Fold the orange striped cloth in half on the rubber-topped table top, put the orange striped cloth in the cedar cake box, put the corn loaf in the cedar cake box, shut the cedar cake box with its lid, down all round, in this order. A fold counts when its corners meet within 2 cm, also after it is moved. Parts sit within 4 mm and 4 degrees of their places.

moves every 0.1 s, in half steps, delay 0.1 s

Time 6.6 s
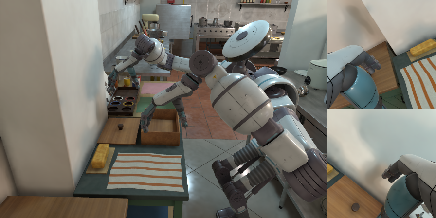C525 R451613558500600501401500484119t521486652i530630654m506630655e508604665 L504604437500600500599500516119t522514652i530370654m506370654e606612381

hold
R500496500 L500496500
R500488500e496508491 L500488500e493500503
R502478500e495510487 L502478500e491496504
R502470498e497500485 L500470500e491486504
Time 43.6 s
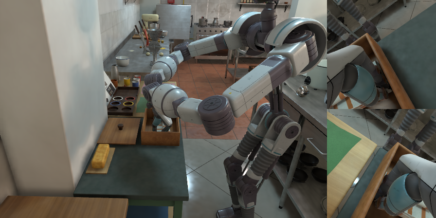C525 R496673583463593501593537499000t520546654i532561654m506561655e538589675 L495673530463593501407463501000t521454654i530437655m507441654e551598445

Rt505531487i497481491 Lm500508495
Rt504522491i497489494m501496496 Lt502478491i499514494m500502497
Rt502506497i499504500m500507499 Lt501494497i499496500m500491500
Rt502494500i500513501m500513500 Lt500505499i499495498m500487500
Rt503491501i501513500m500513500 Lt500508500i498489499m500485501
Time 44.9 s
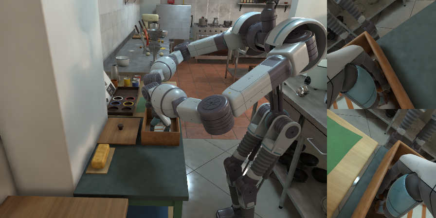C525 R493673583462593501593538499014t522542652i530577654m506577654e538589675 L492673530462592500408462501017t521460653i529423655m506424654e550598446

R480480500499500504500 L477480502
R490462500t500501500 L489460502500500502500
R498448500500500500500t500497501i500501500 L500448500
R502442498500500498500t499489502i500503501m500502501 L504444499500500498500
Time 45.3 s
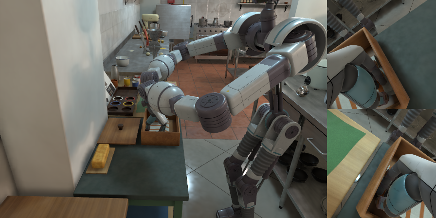C525 R488669584460592500592540499003t522551651i530573653m506574653e537587674 L487669530460592501408460501016t521460653i529423655m506424654e548596446

R506434499501500494500t499490502 L506436499499500494500
R508430500500500490500i500502501e491468504 L508428500498500489500
R506436499500500492500 L506436499500500492500
R506454501499500494500 L506454499499500494500
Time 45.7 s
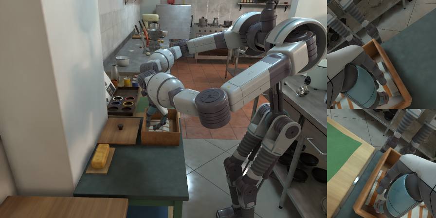C525 R489655583464593500593536499015t521541653i530576654m506576654e535582676 L489655530464593500407464501016t521460653i529423655m506424654e547590445

R504478501 L504480499
R500492500500500498500
L500500502
hold
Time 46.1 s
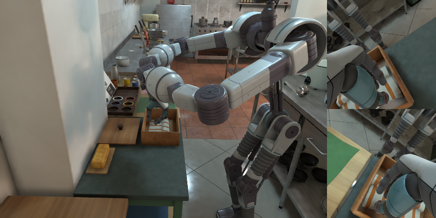C525 R490648584466594500594534499016t521540653i530577654m506576654e535579676 L490649529466594500406466501016t521460653i529423655m506424654e546588445

hold
hold
R502518500501500496500t500496500i500503500m500504500 L500518500501500496500t500504500i500497500m500496500
R504538499500500492500t500492500i500507500m500508500 L500540500500500492500t500507500i500493500m500493500e498512508
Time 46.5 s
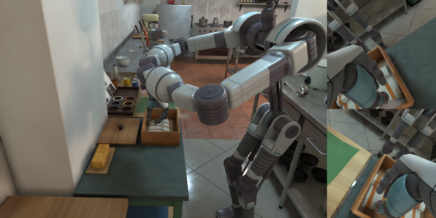C525 R490649583467594500594533499016t521540653i530577654m506576654e535579676 L490649530466594500406466501016t521460653i529423655m506424654e546588445

R504558499500500490500t500489500i500510500m500511500 L500558500500500490500t500510500i500490500m500490500e499520514
R502562500500502490500 L498560500500500490500e500524518
R502556500500500492500 L500556500500500492500e503524517
R506552501 L504552499m500498500e504522511
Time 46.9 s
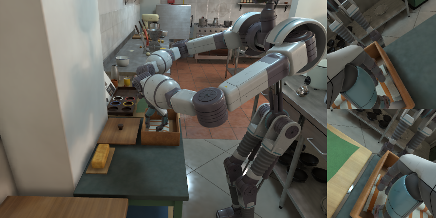C525 R491661583474597501597526498037t521529653i530586654m506587654e534584673 L490661530474596500404474501036t521470653i529414655m506414654e545592448

R506542501 L506544499
R510534500 L510536500500500500500
R518522500 L520522500
R527504499 L527504499
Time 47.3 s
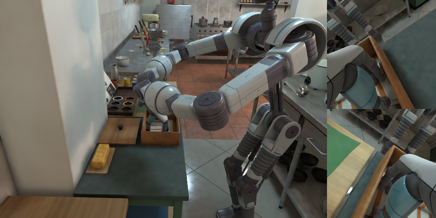C525 R493670583475597500597525499038t521529653i530587654m506587654e535588672 L492670530475597500403475501037t521471653i529413655m506413654e547596450

R531496498 L529494500
R533498498 L531496498
R531500500 L531500498
R529500500 L531502500
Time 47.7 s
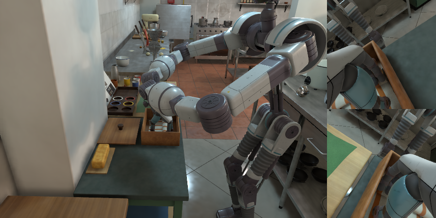C525 R500669583474597500597526499038t521529653i530587654m506587654e537589674 L498670529474597500403474501038t521471653i529413655m506413654e549597447

R527500499e506496509 L529500500
R525496499e504492509 L525494499
R513476498 L513476498
R502458500 L500460500
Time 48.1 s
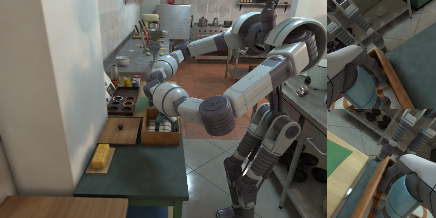C525 R505668583474597500597526499038t521529653i530587654m506587654e539588676 L504669529474597500403474501037t521471653i529413655m506413654e551598444

R488446500500500500500 L489448502500500502500
R482444500500500502500 L484444501501500504500
R473440501501500506500 L475440501501500506500e485466495
R469436500500500508500 L469436500501500506500
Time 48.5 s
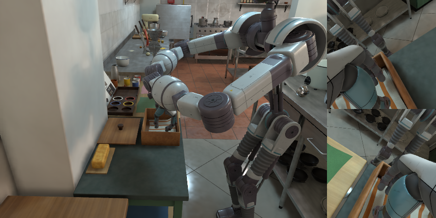C525 R502657583473596500596527499038t521529653i530587654m506587654e538584678 L501657529472596501404472501038t521471653i529413655m506413654e550594443

R471446500501500506500 L473446501499500506500
R480462500501502504500 L482460500499500506500
R488480500 L490480500
R494492501500500502500 L496492499
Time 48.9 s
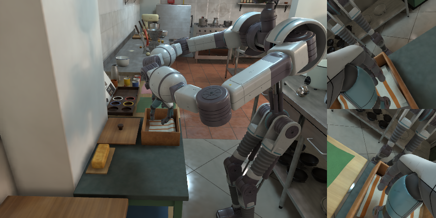C525 R497647583469595501595531498038t521529653i530587654m506587654e536580678 L496647530468595500405468501038t521471653i529413655m506413654e547588442

L500500500
R500500500
R502498500500502500500t500498500i500502500m500502500 L500500500500498500500t500502500i500499500m500499500
R501494504500514498500t500494500i500506500m500505500 L497498495501486496500t500505500i500495500m500495500
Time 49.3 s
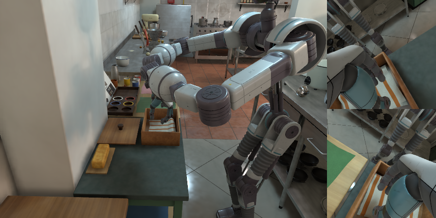C525 R497646583468595500595532498038t521529653i530587654m506588654e536580678 L496647529468595500405468501038t521471653i529413655m506413654e547587442

R500488508498532498500t500493500i500507500m500506500e507490514 L496494487503468495500t500509500i500492500m500492500
R499480516499552496500m500505500 L492488478504446491500t501511500i500489500m500490500
R498474520497568493500 L490486469504430489500t501512500i500489500m500489500
R499472524496580491500 L483484464505420487500t500512500i500489500m500489500e527504465
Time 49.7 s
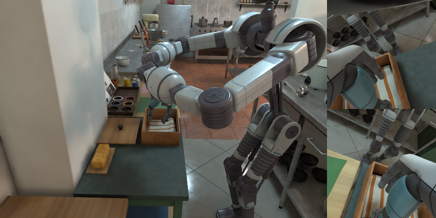C525 R497643586472595509591530471051t521522653i530594654m506594654e538578681 L495645526474596493408473472057t521480653i529404655m506403654e549589440

R498476528494586491500 L479484461507414485500t500508500i500492500e533504458
R498480532493588493500 L474480458511410488500e543506449
R500488533491590494500 L474482458514410491500e552512443
R502490533491590496500 L468482457516412493500e555510442
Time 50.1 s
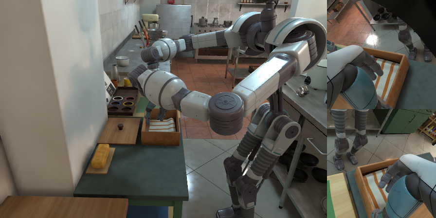C525 R497638593487597519557523421052t521522653i530594654m506594654e546576690 L491641517491599487441484421075t521490653i530394655m506394654e555590432

R503494533490588498500 L462484454515412495500e557510442
R503498535490588500500 L455490452517410497500e560510443
R505498536489588502500 L448492453516410501500
R507498536489588504500 L444496456515412505500
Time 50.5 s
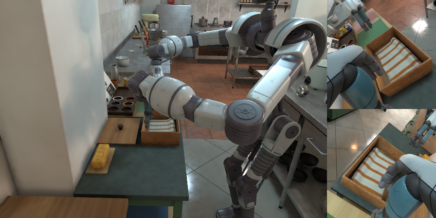C525 R498637599501598517496517402052t521522653i530594654m506594654e561572703 L483638508501600496503496400076t521490653i530394655m506394654e567592420

R509498535491586504500 L437500457516412509500
R510498533491582504500 L433508458514416511500
R510498531493578507500 L430514461512420511500
R513496529495576507500 L424518464510422512500
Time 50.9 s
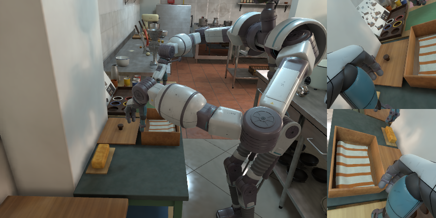C525 R500637606507599508438511422052t521522653i530594654m506594654e576566713 L469639499497600505562506422076t521490653i530394655m506394654e578594413

R513496527496574507500 L419526467507424514500
R513496527496572507500 L416532471505428515500
R513500527498570508500 L412542470503430515500e487554544
R513504525500562508500 L414552472501436515500e480558557
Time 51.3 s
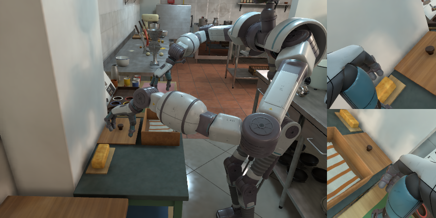C525 R502636612505600501406505466052t521522653i530594654m506594654e585562717 L451644492486599507593516466076t521490653i529394655m506394654e580601415

R512510521501548506500 L423560476500450512500e478556561
R509512516501534504500 L436558481498466510500e481546555
R508512512502522502500 L456546487496476507500e485534544
R505506507502512502500 L473528493495486505500
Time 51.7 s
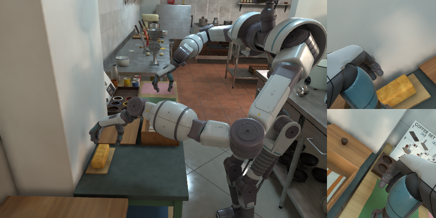C525 R504638616501600499400501498052t521522653i530594654m506594654e586563718 L436656486479598502598521499076t521490653i529394655m506394654e575611427

R504504503
L498502502497498504500
hold
hold
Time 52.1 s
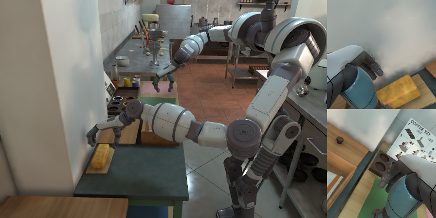C525 R505638617500600500400500501052t521522653i530594654m506594654e586563718 L434658485476597500597524503076t521490653i530394655m506394654e574614430

L496514499
L494528499
L494536501
L491534502
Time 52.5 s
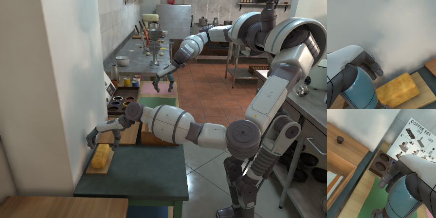C525 R505638617500600500400500501052t521522653i530594654m506594654e586563718 L433662485476597499597524503076t521490653i530394655m506394654e574615431

L492536500
L492536500500502502500
L492532498
L494526501
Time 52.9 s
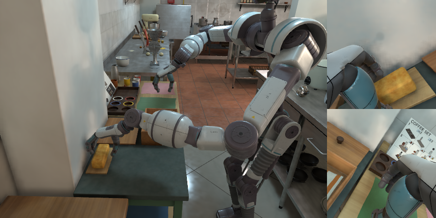C525 R505638617500600500400500501052t521522653i530594654m506594654e586563718 L431670485476597500597524502076t521490653i530394655m506394654e573618434

L498516502
L500506502
hold
hold
Lt500496500i500501500m500502500
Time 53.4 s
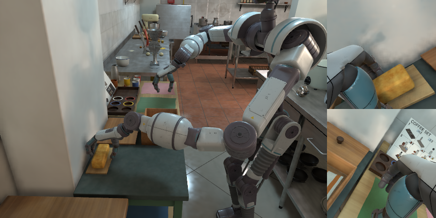C525 R505638617500600500400500501052t521522653i530594654m506594654e586563718 L431673486476597499597524502076t521490653i530394655m506394654e573619436

Lt500493500i500504500m500505500
Lt500493500
Lt500495500i500504500m500505500
Lt500496500i500504500m500505500
Lt500497500i500504500m499500500
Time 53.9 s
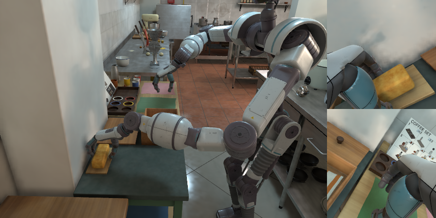C525 R505638617500600500400500501052t521522653i530594654m506594654e586563718 L431673486476597499597524502065t522483653i529398655m506399654e573619436

Lt500497500i500505500m500499500
Lt500497500i500505500
Lt500497500i501500500
Lt500497500i500499500
